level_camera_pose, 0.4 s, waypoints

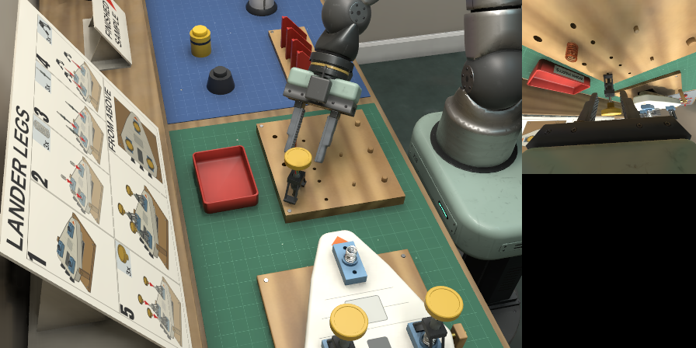R 79 711 730, -28 70 -65, 92 0 -39, 40. Camera 796, 1 72 69, 100 -1 0
R520678433472570435592500461040

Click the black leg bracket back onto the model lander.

R517684427
